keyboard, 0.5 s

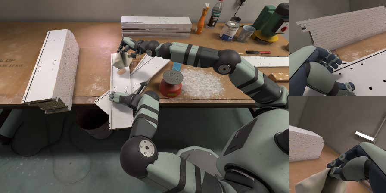R -123 444 611, -66 74 12, -44 -51 74, 0, tips 12 34 105, 21 40 105, 2 39 106, -9 36 47. L -125 575 425, -24 71 67, 96 25 8, 43, tips 13 -11 104, 18 -67 105, 4 -67 105, -10 -68 102. Camera 1428, 1 81 58, 100 -2 0

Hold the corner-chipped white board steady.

L> x1
